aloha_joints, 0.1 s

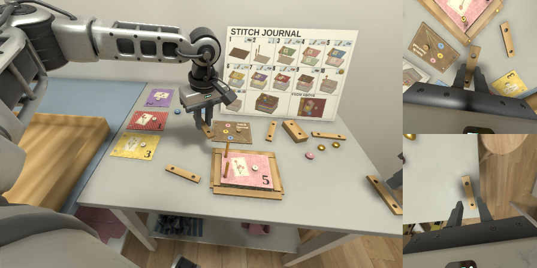R joints 76 52 -77 85 -99 91 7, 497 -306 64, 0 0 -100, 43 -90 0, 32. L joints 97 44 -101 101 -87 83 -73, 453 188 97, 1 0 -100, -78 63 -1, 19. Torso joints 343. Base. Head 25 46. Camera 113 34 438, 63 30 -72, 43 -90 0
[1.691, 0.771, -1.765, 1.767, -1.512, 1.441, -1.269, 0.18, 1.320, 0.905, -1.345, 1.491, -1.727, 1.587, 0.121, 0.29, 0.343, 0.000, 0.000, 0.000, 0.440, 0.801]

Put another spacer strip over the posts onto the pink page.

[1.707, 0.732, -1.730, 1.888, -1.492, 1.473, -1.452, 0.00, 1.320, 0.904, -1.345, 1.491, -1.728, 1.587, 0.121, 0.29, 0.343, 0.000, 0.000, 0.001, 0.439, 0.801]
